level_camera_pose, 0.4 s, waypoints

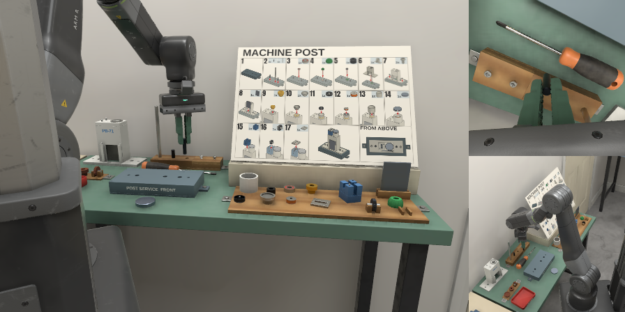R -135 211 875, 0 100 0, -92 0 -38, 8. Camera 303, 0 28 96, 100 1 0
R466553469500600500408500462008

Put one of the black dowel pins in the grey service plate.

R467552444500600500408500462000
